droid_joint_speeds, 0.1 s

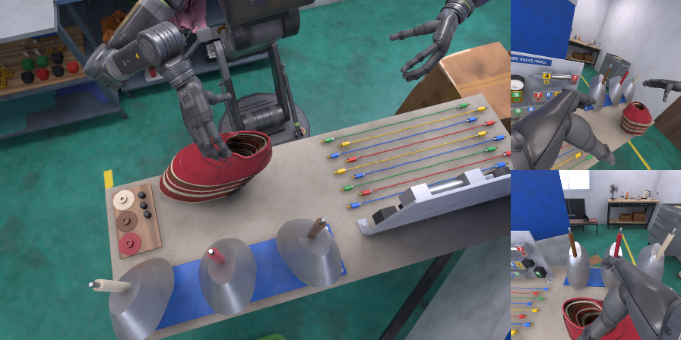R joints 32 58 -6 130 63 -83 74, 433 -244 367, 21 56 -80, 95 -33 2, 96, tips 15 -30 112, 21 124 112, 4 125 113, -13 125 109, -29 120 90. L joints 33 81 -26 116 130 -45 18, 391 221 378, -19 -83 -53, -96 26 -7, 96, tips 16 12 123, 21 -102 125, 3 -106 126, -13 -107 122, -27 -102 104. Torso joints 339. Base. Camera 808 -297 993, -37 11 -92, 33 94 -2

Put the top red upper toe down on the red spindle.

[-0.01, 0.01, 0.01, 0.00, 0.01, 0.00, 0.00, 0.00, 0.000, 0.000, 0.000, 0.000, 0.000, 0.000, 0.000, 0.000, 0.000, 0.000, 0.000, 0.000, 0.000, 0.000, 0.000, 0.00, 0.00, 0.00, 0.01, 0.00, 0.01, 0.00, 0.00, 0.000, 0.000, 0.000, 0.000, 0.000, 0.000, 0.000, 0.000, 0.000, 0.000, 0.000, 0.000, 0.000, 0.000, 0.000, 0.000, 0.000, 0.062, -0.01]
